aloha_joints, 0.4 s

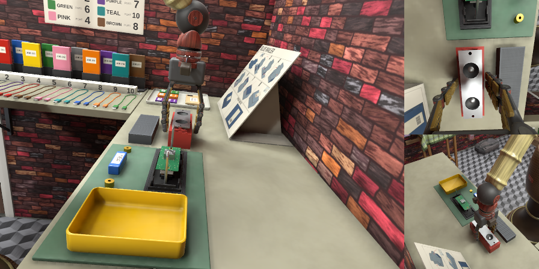R joints -31 41 27 70 0 42 -80, 615 353 35, 0 -1 -100, -93 -36 1, 72. Torso joints 251. Camera 884 -328 286, -27 90 -35, 94 33 12
[-0.544, 0.714, 0.476, 1.216, -0.005, 0.736, -1.392, 0.55, 0.251]

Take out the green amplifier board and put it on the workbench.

[-0.545, 0.703, 0.474, 1.220, -0.006, 0.743, -1.391, 0.57, 0.251]
